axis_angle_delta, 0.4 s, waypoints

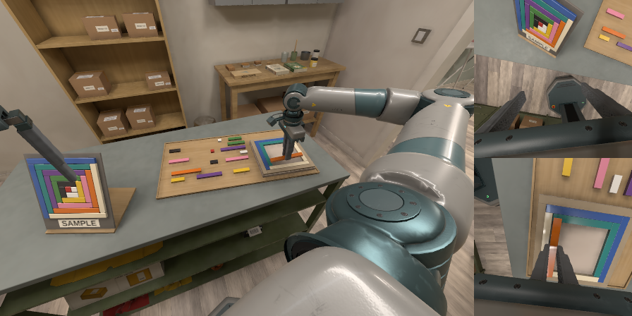R 401 -565 932, -4 -8 -100, 88 -47 0, 17. L 494 123 1184, 0 0 -100, 0 -100 0, 128. Base. Head -40 44. Camera 117 -55 1440, 55 -46 -69, -64 -77 0

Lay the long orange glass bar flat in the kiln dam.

right position: -0.5 -1.2 -0.9; rotation: 0.87 0.49 0.04 0.2; gripper: 0.0
left position: 0.0 0.0 0.0; rotation: -0.64 -0.52 0.57 0.1
base: 0.0 0.0 0.0
head: 0.2 0.0
